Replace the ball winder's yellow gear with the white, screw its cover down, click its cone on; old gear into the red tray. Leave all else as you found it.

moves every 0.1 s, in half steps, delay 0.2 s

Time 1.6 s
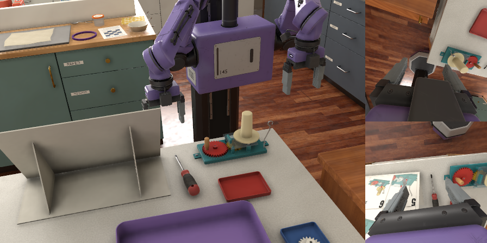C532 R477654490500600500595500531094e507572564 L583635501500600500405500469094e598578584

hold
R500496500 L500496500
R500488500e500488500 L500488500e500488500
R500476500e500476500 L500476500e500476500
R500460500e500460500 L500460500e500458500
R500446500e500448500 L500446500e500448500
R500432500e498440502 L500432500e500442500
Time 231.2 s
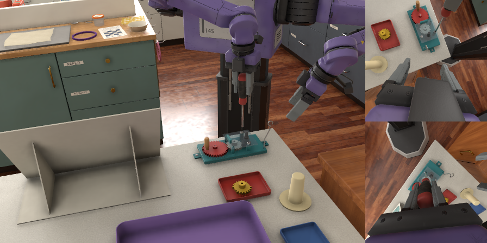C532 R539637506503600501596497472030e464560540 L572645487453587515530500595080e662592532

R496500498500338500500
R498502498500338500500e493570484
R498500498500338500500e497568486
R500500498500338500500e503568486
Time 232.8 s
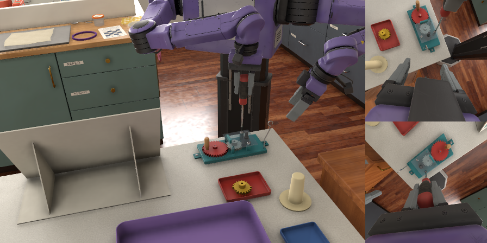C532 R539637504498600499400498500030e465602536 L572645487453587515530500595080e662592532

R500510502
R500516502
hold
R500510500
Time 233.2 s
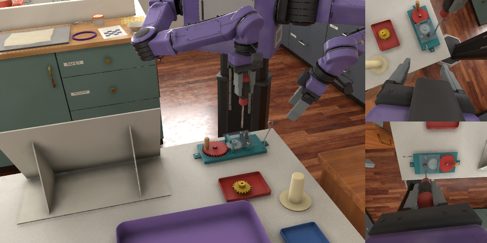C532 R539637504499600497408498462030e465605537 L572645487453587515530500595080e662592532

hold
R500508500502500500500
hold
hold
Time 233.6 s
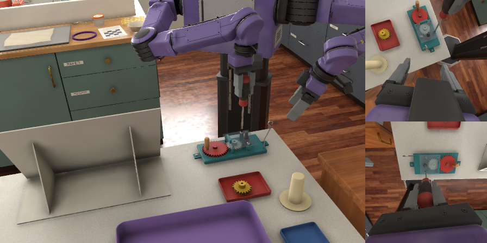C532 R539638505499600496408497461030e465605537 L572645487453587515530500595080e662592532

R498508500502532500500
R498508500500562500500
R498508500502590500500e492462493
R498508498502602500500e492458493
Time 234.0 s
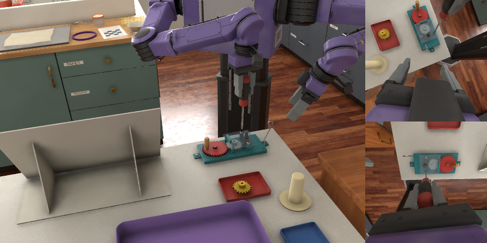C532 R539638504498600497406497466030e465604536 L572645487453587515530500595080e662592532

R498508498502606500500e496460494
R498508500502606500500e492454495
R496508502502606500500e496458496
R496508502502606500500e494458498
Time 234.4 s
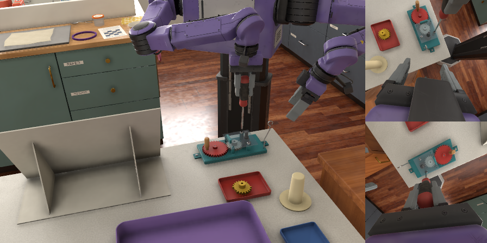C532 R539638504497600498401498516030e464597535 L572645487453587515530500595080e662592532

R496508502502608500500e496458498
R496508502502608500500e498456498
R496508502504608500500e498456500
R498508502504608500500e500456500
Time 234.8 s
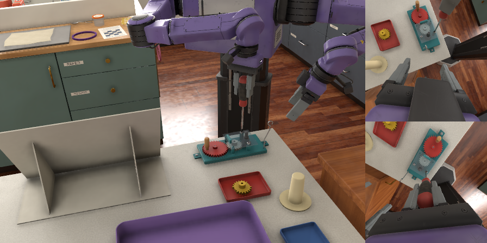C532 R539638504498600499425499566030e462590535 L572645487453587515530500595080e662592532

R498508504504608500500e502460500
R498508504504608500500e500460502
R498508506504608500500e502460502
R500508506504608500500e500460504
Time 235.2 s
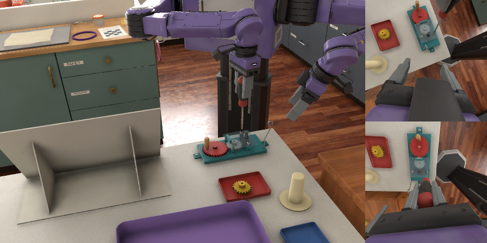C532 R539638504498600500471499596030e462584535 L572645487453587515530500595080e662592532

R500508506504608500500e502460504
R500508506504606500500e504462504
R500508504504588498500
R500508504504570498500
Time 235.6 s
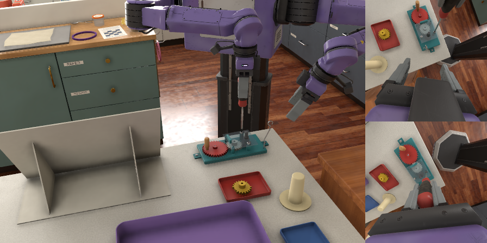C532 R538638504499600501524500597030e462577536 L572645487453587515530500595080e662592532

R500500500500500500500e500500500
hold
hold
hold
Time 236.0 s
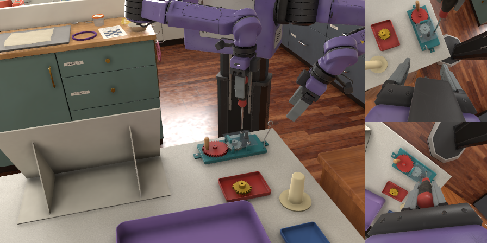C532 R538638505499600501549500587030e462575536 L572645487453587515530500595080e662592532

hold
R500496500 L496498500500502500475
R500478500 L476490496502508502500
R500458498500502500500 L450478493504518506500
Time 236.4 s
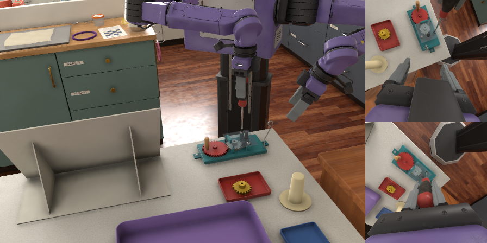C532 R538638505499600501541499591030e462576536 L572645487453587515530500595079e662592532

R496442496496512496500 L419462487507528511500
R492442493495526492500e481468513 L393450483509538515500
R487456489491546483500e463478518 L375440480511544519500
R483474485489562477500e449490521 L367438479511546519500
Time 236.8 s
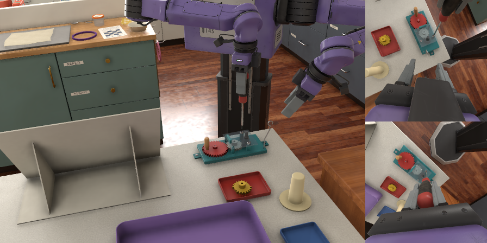C532 R538632504499600500544500590030e461571537 L565641486452585522539499592055e658589520

R481490483488574471500e438500524 L367438479511546519500
R479500481488578467500e434502528 L375440482511544519500
R479504481488580465500e436502530 L397450485509536517500
R479506479488580465500e438502532 L423462489507526513500
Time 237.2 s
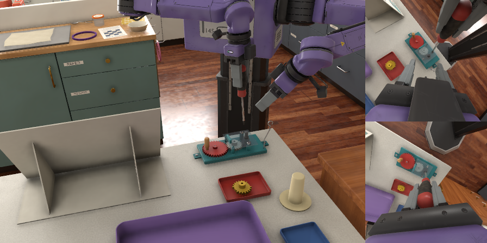C532 R536628502510599493569498572030e453570541 L546632482452579538560498580055e643582501

R479504479490582463500e442502532 L452476493503516508500
R479504479493580461500e446504532
R479504481497578458500e444510534
R479502481501576454500e446518534
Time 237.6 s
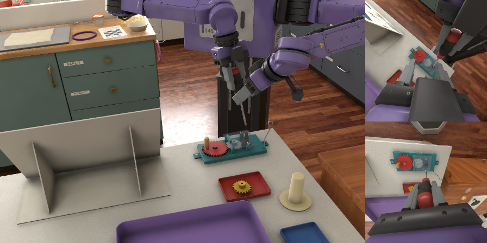C532 R533629498523595480592486537030e444570545 L534627480454575548571499570055e633580493

R479502481505574450500
R479502481508572446500
R479502481510570445500e447534539
R479502481510570445500e447536541
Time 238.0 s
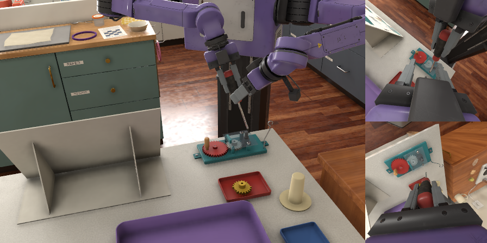C532 R530629495534589469593463498030e435573551 L533626480454574548572500570055e633580493

R477502480510568447500e455536537
R477502480507564450500e460536535
R481500483505554458500e470530528
R487502489504540466500e474524524
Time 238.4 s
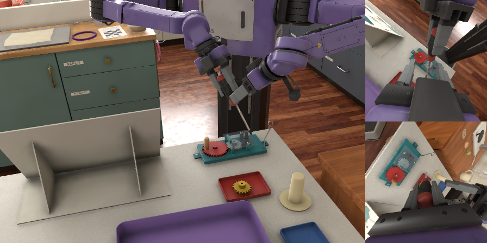C532 R527630492545579458572440465030e428578556 L533626480454574548572500570055e633580493

R490500493503526478500e485514515
hold
hold
hold
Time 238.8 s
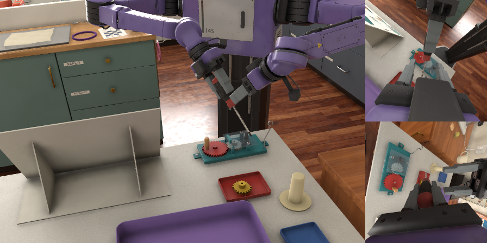C532 R524630490549572450551430450030e425581559 L533626480454574548572500570055e633580493

R500500500
hold
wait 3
L487518513498502502500
L474536524
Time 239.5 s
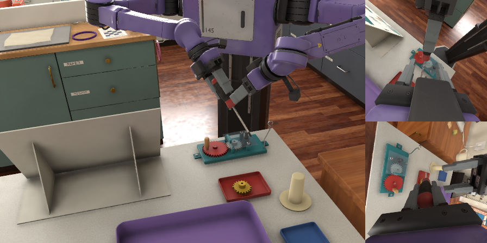C532 R524630490549571450550430449030e425581559 L533626480454574548572500570055e633580493

L466550534
L466552536
L470546532
L476538526
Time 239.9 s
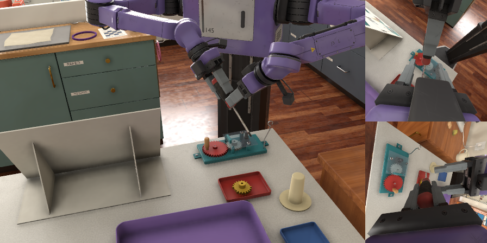C532 R524630490549571450550430449030e425581559 L529632484454574548572501569055e631581492

L485526517
hold
hold
L500502502498500500460
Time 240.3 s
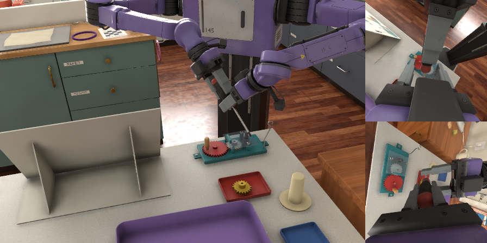C532 R524630490549571450550430449030e425581559 L526637487454574548572501569055e629582490

L500500500500500500460
L500500500500500500460
L500498500500500500490
L500498500500500500490
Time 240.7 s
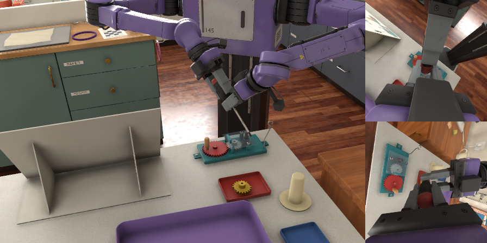C532 R524630490549572450550430449030e425581559 L526637487454575548572501569027e629582490

L500498500500500500490
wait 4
R500500500500500500530
hold
hold
hold
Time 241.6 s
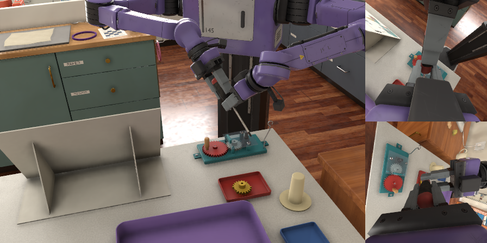C532 R524630490549571450550430449048e425581559 L526637487454575548572501569027e629582490

R496492506
R487478515
R472458530
R459438543
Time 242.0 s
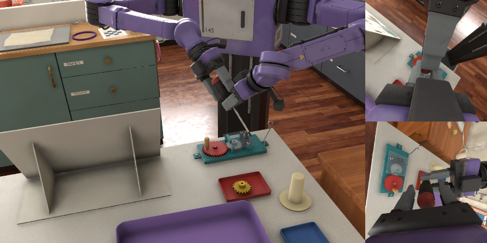C532 R524629490549571450550430449060e425581560 L526637487454575548572501569027e629582490

R450428553e461466570 L498502500500494496500
R448424555e461470576 L492506495505482490500
R455432549e465480570 L487514489507466480500
R465446540 L479520483512448471500
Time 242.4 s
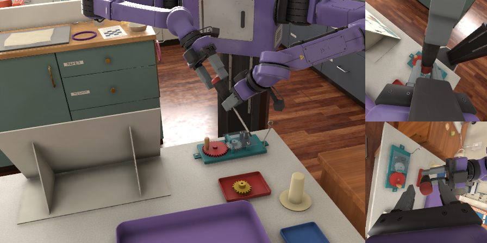C532 R517620497549571449549430449060e419576569 L526638487454575547571500571027e629582490

R476464526 L475526478515436463500e473482488
R487480515 L472528476517428459500e465478486
L472530474517426457500e463474485
L474530474519424457500
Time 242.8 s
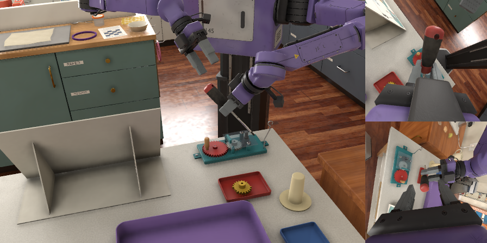C532 R512613502549571449550430449060e416574577 L522641484454580539546484587027e625579489

L474530474519424455500
L474528476519424455500
L474528476517424455500
L476528476517422457500
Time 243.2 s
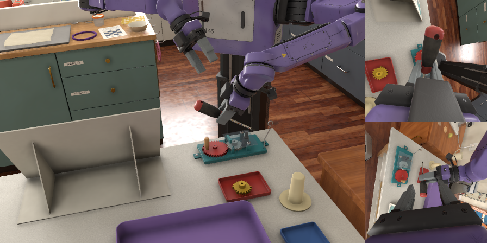C532 R512612503549571450550430449060e416574577 L518646480460586531503468595027e617574486

L476528476515420459500e430458493
L474528476512418465500e430464495
L474528474510416469500
L472528474506416474500
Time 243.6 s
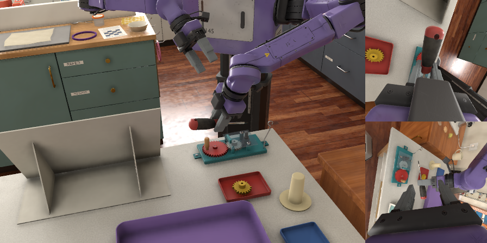C532 R512612503549571450550430449060e416574577 L514650477469592523458464583027e606568485

L472528474504414476500
L472528474501414478500
L474528474499412478500e419458517
L476526474499412478500
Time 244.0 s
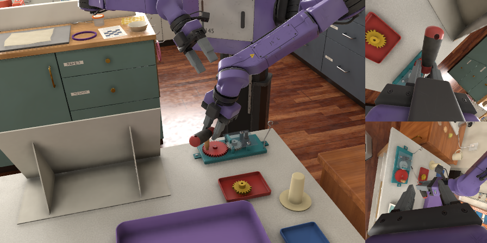C532 R512612503549571450550430449060e416574577 L510655473473595513422470555027e595561486

L476526474499412478500
L476526476499412480500
L472530474499414480500
L468534476499416480500e398504527
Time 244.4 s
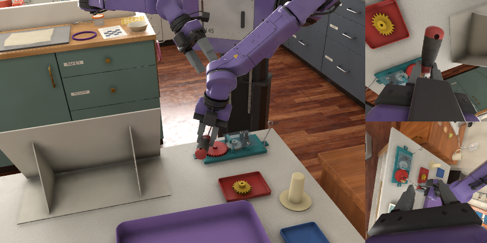C532 R512612503549571450550430449060e416574577 L506659469481598503403481513027e581556489

L456548475501430484500
L442564474501452488500
L437580476
L441586480
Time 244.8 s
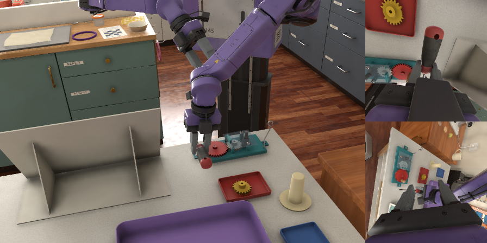C532 R512612503549571450550430449060e416574577 L500666465491600498404490474027e566559492

L457580487
L472568494498500502500
L488552497
L496538500
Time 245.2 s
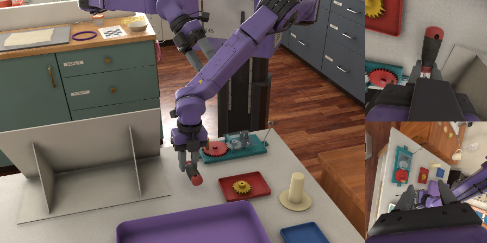C532 R512612503549571450550430449060e416574577 L492678462492600498405492469027e557572492

L500526500500500502519
L500514500500500500500
hold
hold
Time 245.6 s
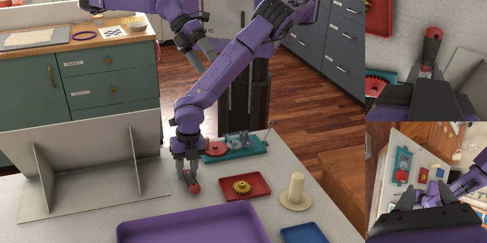C532 R512612503549571450550430449060e416574577 L492683462491600497405491469046e555576492

hold
hold
hold
L502478500
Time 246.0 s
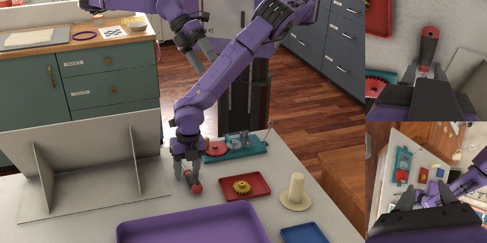C532 R512612503549571450550430449060e416574577 L492683462492600497405491469046e555576492

L506454502
L518428505e532438498
L535414510500500500514
L561408510
L586410506500502500500
